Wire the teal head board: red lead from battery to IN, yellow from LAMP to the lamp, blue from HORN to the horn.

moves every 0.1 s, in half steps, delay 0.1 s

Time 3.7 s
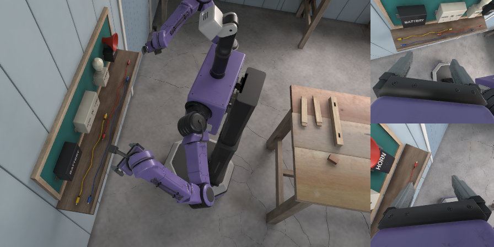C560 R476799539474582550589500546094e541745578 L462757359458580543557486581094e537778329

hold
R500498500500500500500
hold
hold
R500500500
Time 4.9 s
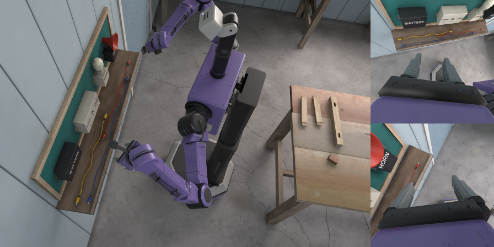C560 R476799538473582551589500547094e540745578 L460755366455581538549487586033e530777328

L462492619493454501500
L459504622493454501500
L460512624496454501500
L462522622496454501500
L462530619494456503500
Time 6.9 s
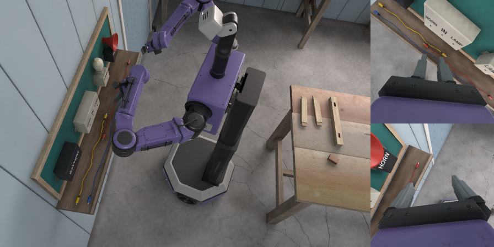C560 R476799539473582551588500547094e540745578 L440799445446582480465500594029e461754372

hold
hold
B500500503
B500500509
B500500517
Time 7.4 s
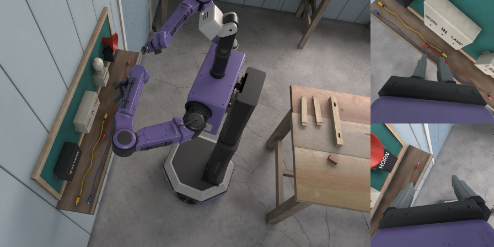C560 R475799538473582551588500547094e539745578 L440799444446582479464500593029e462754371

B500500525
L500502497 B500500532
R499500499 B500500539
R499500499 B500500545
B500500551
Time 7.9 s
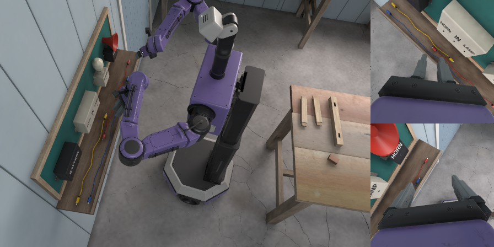C560 R464799525466582547581500558094e525745573 L442799427450582472452500588029e472754360

L500500497 B500500557
B500500563
R500500497 B500500568
B500500573
B500500577
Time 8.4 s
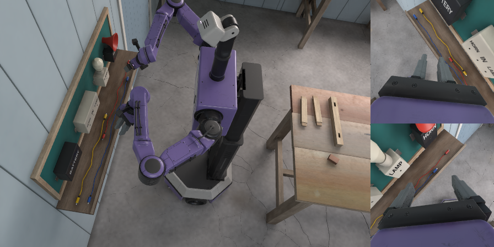C560 R452799503458582539568500574094e499745561 L450799402456582463435500576029e495754341

B500500581
L501498499 B500500584
B500500587
R501498499500498500500 B500500590
B500500592
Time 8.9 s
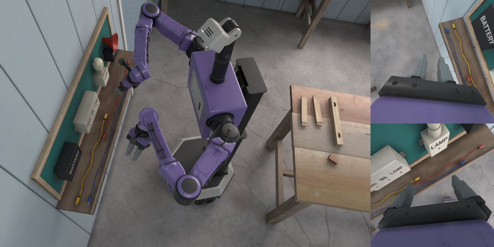C560 R442799467448582525543500590094e470745537 L469799370469582452416500554029e530754325

B500500593
R500500500 B500500593
B500500592
B500500592
B500500591
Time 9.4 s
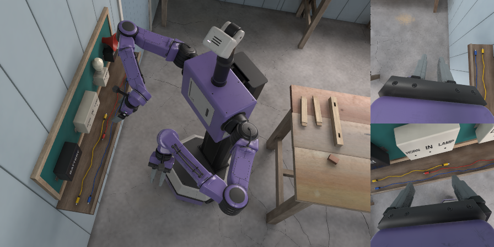C560 R443799426443582507512500599094e448745502 L500799343486582444403500525029e572754320

B500500590
B500500587
B500500584
B500500580
B500500576
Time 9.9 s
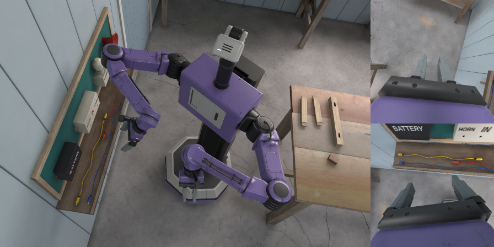C560 R457799388444582488479500598094e438745464 L538799328504582443400500492029e610754327

B500500571
B500500566
L499500501 B500500561
B500500555
R499500501 B500500549
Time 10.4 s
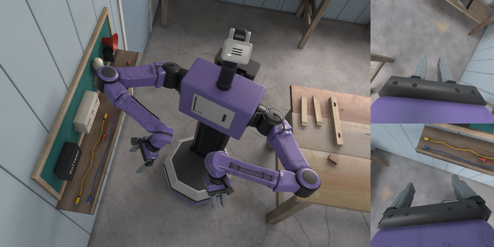C560 R472799368447582477460500592094e438745435 L563799325516582445404500473029e637754340

B500500543
R497500503 B500500537
B500500529
R499500501500502500500 L497500500 B500500522
R499500501 B500500515
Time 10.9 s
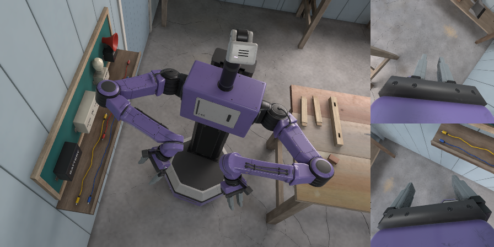C560 R482799357450582471450500586094e441745420 L578799325522582447408500461029e649754349

hold
B506500502
B519500500
R499500499 B535500500
L496504490 B549500499
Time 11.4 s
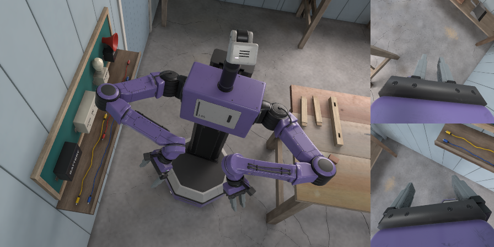C560 R482799351450582470449500586094e439745412 L578798320523581447408499460029e649754344

B556500499
B557500500
B550500500
B537500500
B520500500
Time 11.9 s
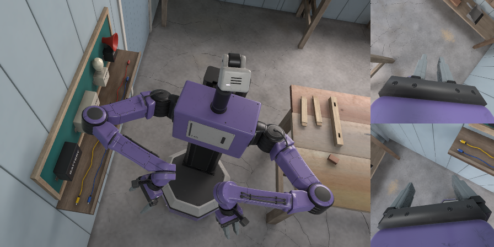C560 R473800325451582471449499586094e432745388 L569800294523582448408500460029e641754320

B506500498
B500500491
B499500482
B500500472
R494504497 B500500463
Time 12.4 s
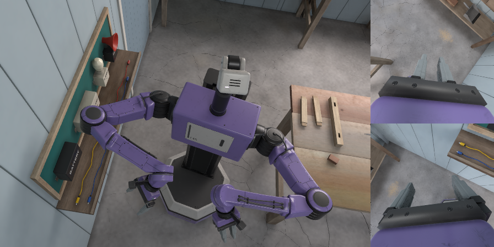C560 R470799328449582473453500588094e430745392 L564799293520582446407500464029e636754315

L496502498 B500500454
B500500447
R500498506 L498498504 B500500440
B500500433
B500500427
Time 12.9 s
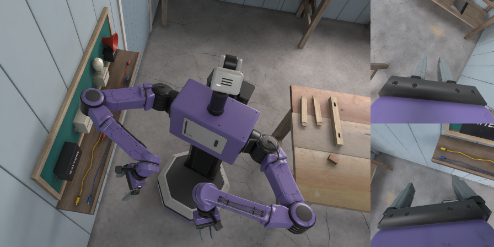C560 R454799346445582483470500595094e427745417 L540799294510582443402500482029e615754302

L497500500 B500500422
L499500501500502500500 B500500418
R500498503 B500500414
B500500412
L500498500 B500500410
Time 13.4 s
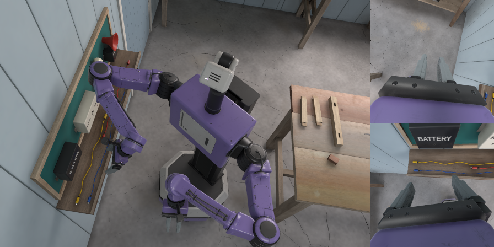C560 R437799379443582499498500600094e431745454 L505799304493582443401500512029e579754290

B500500409
B500500409
B500500411
B500500414
B500500417
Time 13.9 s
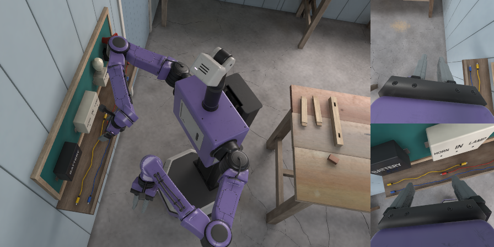C560 R430799417445582517529500596094e448745490 L471799325476582448409500541029e538754289

B500500421
B500500426
B500500432
B500500438
L501500499 B500500445
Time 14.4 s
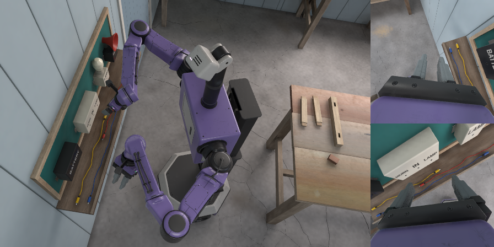C560 R434799451452582531554500584094e469745515 L449799351463582456423500564029e506754298

R500500497 B500500453
B500500462
B500500471
B500500480
L501500499500498500500 B500500489
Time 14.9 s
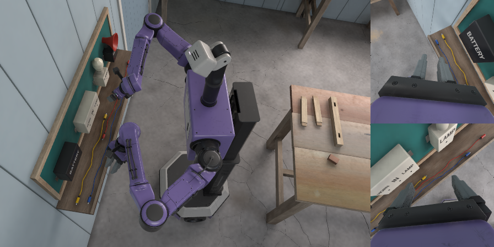C560 R438799464455582536563500578094e481745525 L443799363458582460431500572029e492754305

R500500497 L502500496
hold
hold
hold
L501500501
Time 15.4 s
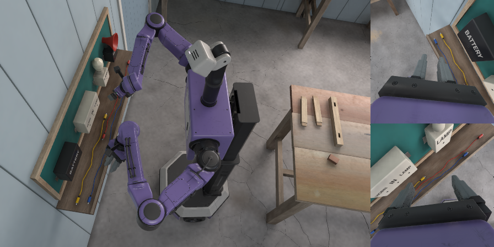C560 R438799464456582536563500578094e482745525 L443799363459582460431500572029e491754305

hold
hold
hold
R501508518500504500460 L497508514500500500506
R502518540500510500460 L492518530501502499500
R505534572500518500460 L487532553
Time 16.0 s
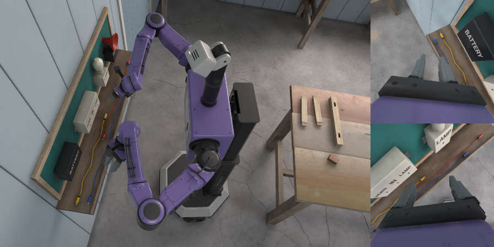C560 R439800466456582537564500577054e483745527 L442800365459582460431500572035e489754307

R506546599500526500475e547536558 L484544573503504497500
R509554616499528499500e562548568 L480554589503504497500
R509558625499530499500 L477558597503504497500
R507558626500528500500 L474560603503504497500
R507558626500528500500 L474560603504506496500
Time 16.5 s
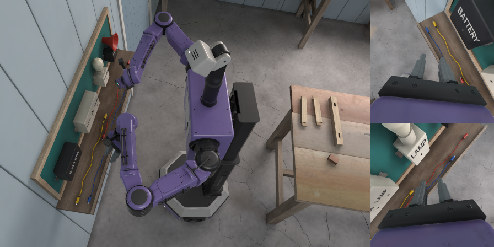C560 R440813493466582545580500561029e496754540 L437813385460584463433501574035e478760322

R507558626500526500500 L474562603
R507558626500526500500 L475562601506506497500
R507558626500526500500 L475562601
R507558626500526500500 L476562603504504499500
R509558625500524500500 L476562603503504497500
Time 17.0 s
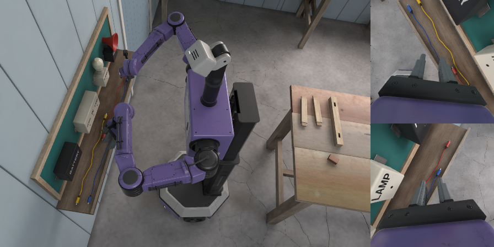C560 R441826520475583550590500544029e512761549 L431826407461585466435501576035e470769342

R511560625500524500500 L478562601
R511560625500522500500 L479562600
R511558622500522500500 L478562599503504500500
R506558613500520500500 L475560587
R501556599500518500500 L473556570
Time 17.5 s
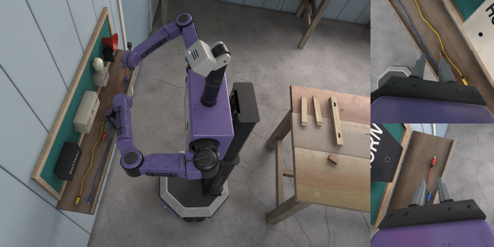C560 R443839546484583553596500528029e522765552 L426839428462586467436501577035e471778365

R489548566 L474546545503502500500
R481536535501506501500 L474534522
R481520509 L483518505
hold
R497500497
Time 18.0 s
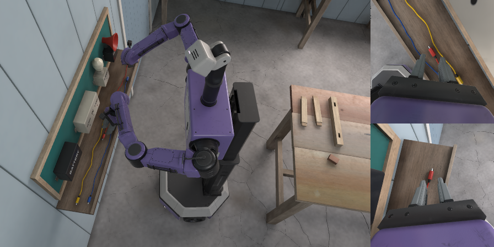C560 R440845553486583554597500524029e519765551 L422845432462587468437500577035e473783372

hold
L500500500
hold
R497504506 L497502497498500504500
R495508513 L497502494497500511500
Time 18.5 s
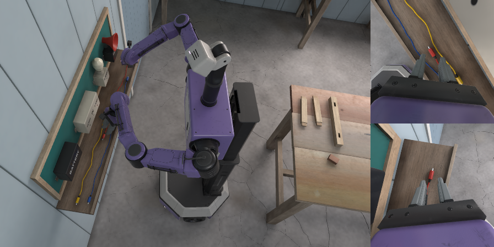C560 R440845553486583554597500524029e519765551 L422845432460586468437500578035e473783372

R492514521 L496504493494500520500
R491518525 L493506490492500527500
R489522527 L489508488491500528500
R491524525 L486510486492500527500
R494522520 L478516485494500520500
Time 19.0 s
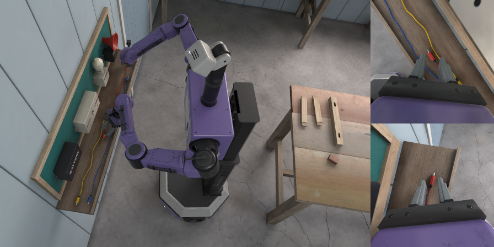C560 R438850559486583554597500524029e517765550 L420847430445575464438492578035e473783372

R497520511 L472524482495500513500
R498516504 L475526485
R500514503 L483524491
R499510501e500508497 L494516497
L500510500
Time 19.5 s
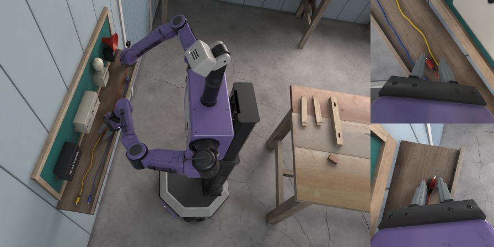C560 R437853560486583554597500524029e515766550 L416852427443573462438491578035e474787373

hold
hold
hold
R501500499500500500471 L500500500500500500465
hold
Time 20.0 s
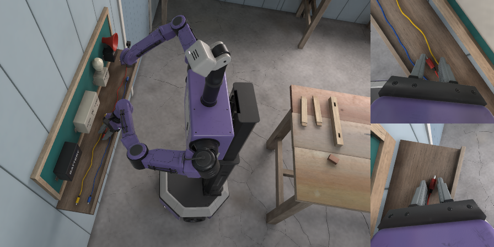C560 R437853560486583554597500525013e516766550 L417852428443573462438491578013e474787373

hold
hold
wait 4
L506500497
L514500497500500500515
L514500497500500500510
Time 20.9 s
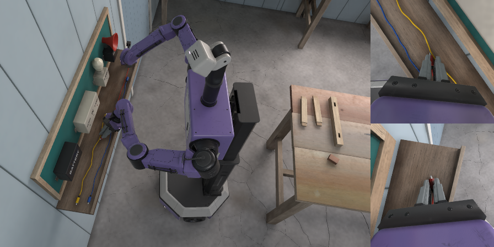C560 R437853560486583554597500525012e516766550 L417852428443573462438491578012e474787372

hold
hold
L499500501500500497500
L500504500497498489500
L501506499495498477500
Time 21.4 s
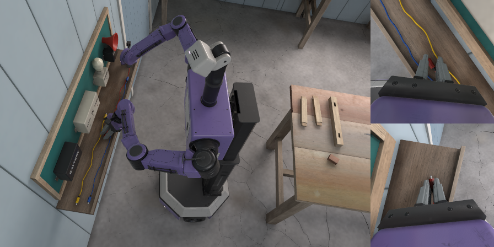C560 R438853560486583554597500525012e516766550 L418852427443573462438492578022e474787372

L501506499496498479500
hold
L500504500500500497497
L500502500500500500509
L499502499500500500490
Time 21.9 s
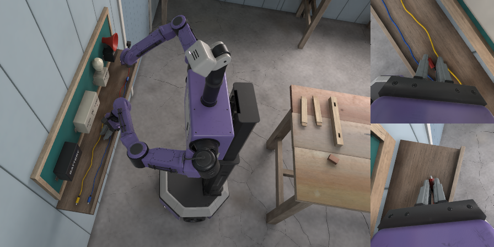C560 R438853560486583554597500525012e516766550 L419853427451578460436500577022e474786374

L499502499500500500490
L499502499500500500490
L497504497500500500493
L497504497500500500493
L497504497500500500494
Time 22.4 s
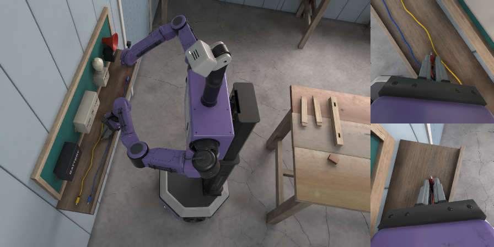C560 R438853560486583554597500525012e516766550 L419853428451578461436499577012e474786374

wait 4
L499502499
L499502501500500500515
L499502501500500500508
hold
hold
hold
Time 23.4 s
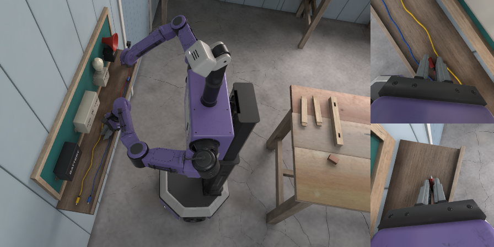C560 R438853560486583554597500525012e516766550 L419853428451578460436500577021e475786374

L499502499
hold
L497502497
L497502497500500500490
L497502497500500500490
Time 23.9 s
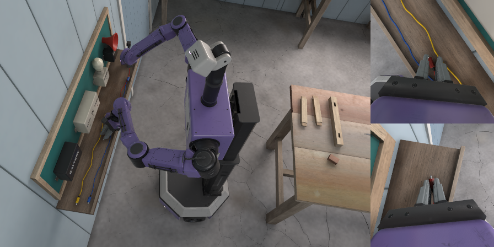C560 R438853560486583554597500525012e516766550 L419853428451578461437499577014e474786374

L499504499500500500493
L499504499499500499493
L497504497499500499493
hold
hold
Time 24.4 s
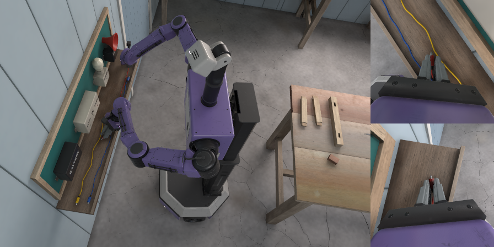C560 R438853560486583554597500525012e516766550 L419853428452578460436500577013e475786375

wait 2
R502484496 L503494500
R505468485500498500500 L506482500e497496491
R501454455500490500500 L511468495500504500500
R496454424500482500500 L512458483500510500500
R488462392501474501500 L506462466500520500500
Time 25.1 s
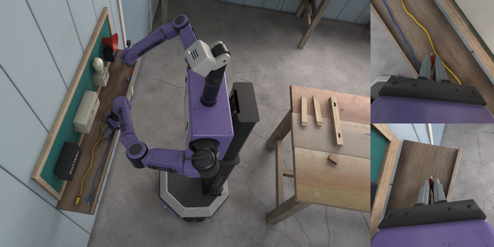C560 R438847554483583553596500529012e518766551 L420848427451578461438500579013e473785371

R482470377501470501500 L497472450500528500500
R477476369501466501500 L489480439499532499500
R476476368501466501500 L486478433499534499500
R477474369501466501500 L485472432499534499500
R477472369501466501500e448494478 L486468430500534500500
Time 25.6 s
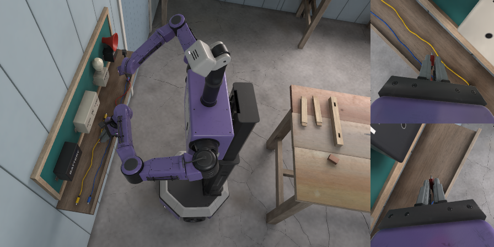C560 R433840524469582548585501553012e511764548 L418842413443578475460500592012e471781350

R477468369501466501500e444498476 L483462427500532500500
R477468369500466500500e437496472 L483460425500532497500
R476468371501466501500 L482458423500534497500
R476466371501466501500 L482456423500534497500
R476466371501464501500 L483456422500534500500
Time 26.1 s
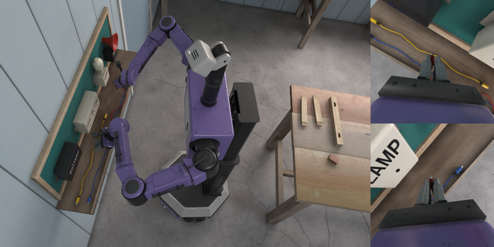C560 R428833496457581540568501573012e497762541 L414833397439579490485500599012e476776327

R477466369499464501500e435484452 L486456425500532500500
R477466369500464503500e436490448 L487458429499534499500
R480466369500464503500 L490460432499534499500
R482466368501462501500 L493464438499534499500
R483466367501460501500e445486439 L497468439501534499500
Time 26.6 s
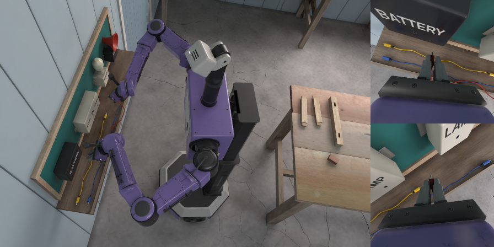C560 R424826467447580527546500589012e483759529 L412824382439579505510501599012e487772309

R487468365501458501500e449490438 L498472446501532499500
R489470370500456503500e456494440 L498476452501530499500
R484472385500460503500e463494444 L487482466499524499500
R478478408499466501500e473496454 L478490480499516499500
R470488446e482504470 L472494491
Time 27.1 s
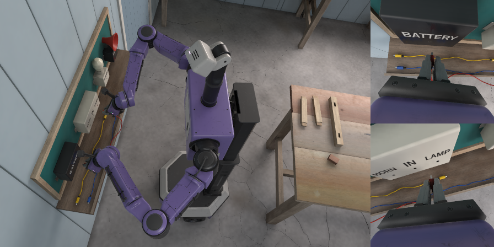C560 R421820443440579513521500598012e473757516 L411820374442580516528501596012e496770301

R467494477499490501500 L475498499500504500500
R476498498
R489500503 L494500503
hold
hold
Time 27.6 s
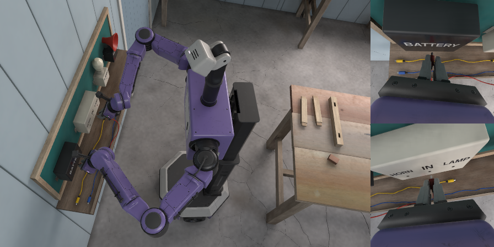C560 R417820441439579510517501599012e472758514 L407820374442580517530501595012e495770302

hold
R500500500501500499500 L500500500500498500500
R497500500500498494500 L497498500501494501500
R493500498499498490500 L497498500501490501500
R490500498497496486500 L494496500501486501500
R489502500 L493498501
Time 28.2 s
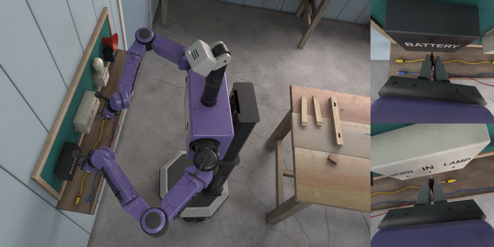C560 R416820440443582509516500599012e472757514 L407819374441579515525500597012e494770302

R487502501499498493500 L489498503501494501500
R486502503 L487500501
R486500503 L487500501
R486500503 L487500501
R483500502 L484500501
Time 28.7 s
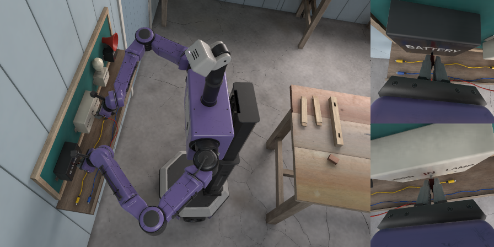C560 R414820441446584508515500599012e472757513 L405819374440579514522500597012e492770304

R480502502 L480500502
R479502504 L479500504
R476502504 L477502502e493506507
R473504504 L473502504e493508507
R473504504 L473502504e494512508
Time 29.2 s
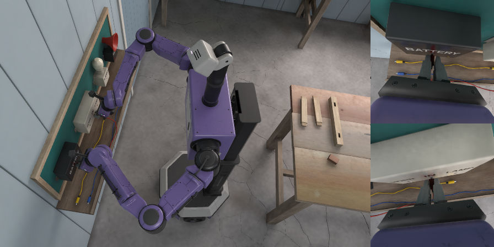C560 R412820441446584508515500599012e471758513 L403819374441579514522500597012e491770305

Le494508508
hold
hold
hold
R487502501 L487502501
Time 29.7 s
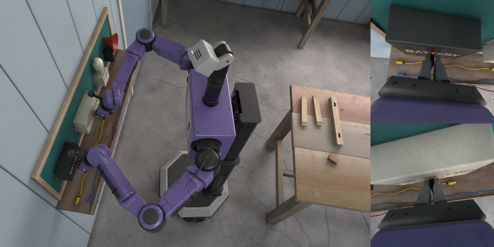C560 R412820441447584508515500599012e471757513 L403819374441580513522500598012e491771306

R496502501e503506506 L496502498
R500502500 L500502500
R503502500 L503502500
R503500500 L503502500
hold
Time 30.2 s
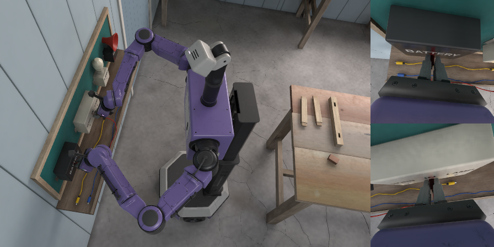C560 R412820441445583508515500599012e471758513 L403819374440579514522500598012e492771304

hold
R503500500500500500515 L501500499499500499522
hold
hold
hold
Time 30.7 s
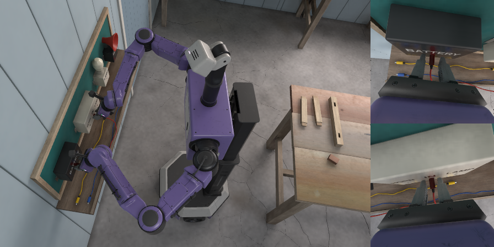C560 R412820441445583508515500599027e472758513 L403819374440579513522500598034e492771304

R500498500 L503498500
R507492499 L513486499
R513484499 L521472496500498500500
R523470501501502501500 L523458486501488501500
R527462508501504501500 L517456478500476503500
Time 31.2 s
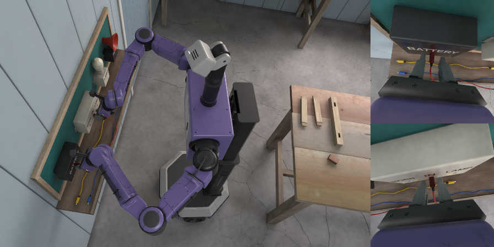C560 R414818441445583508515500599027e472756514 L406816373440579513521500598034e493769303

R523470527503512506500 L506470466500464506500
R516488548503518509500e516494526 L498492458498458507500
R513520563505524511500e515508527 L497524448497454506500
R517546564505524511500e512520524 L500548442497454506500
R521564557505524511500e507524516 L508574439498454504500
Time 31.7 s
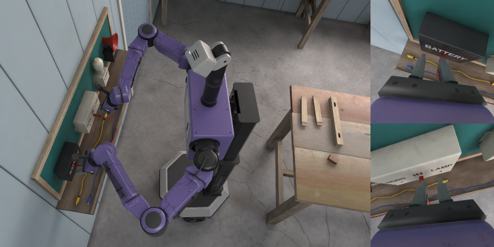C560 R418817450442579517527499596027e475755519 L407815364436576493491501600034e494768302

R523572553505522511518e504526510 L513586438498454507500
R520574544505522511500e499530501 L515590444498454507500
R516578540505520511500e496536498 L514582454498454507500
R512578533504520510500e490538490 L509570461498454507500
R511578529504518510500e490538484 L508560465497454506500e487520515
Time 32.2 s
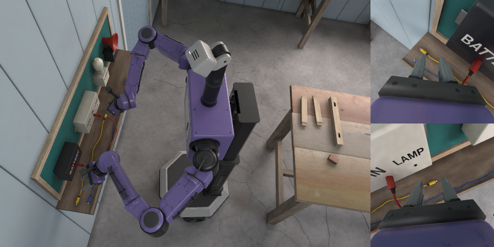C560 R422835461439573530544499590045e475762520 L409834352439573468454500589034e493774304

R508570523503516509500e489536483 L502554468497456506500e475522529
R505556517504514507500e491532481 L495548474498462504500
R503540511503510506500 L486542486500474503500
R503526509 L482534495
R501514504500504503500 L484520501
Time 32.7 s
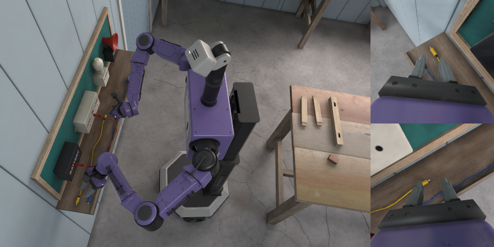C560 R423845464438569537551499586045e473768516 L407844348446571455436500577034e488779310

hold
hold
hold
R499500499 L490504493
R494502497500504500500 L479510484497500500500
R489504494501506501500 L467518477
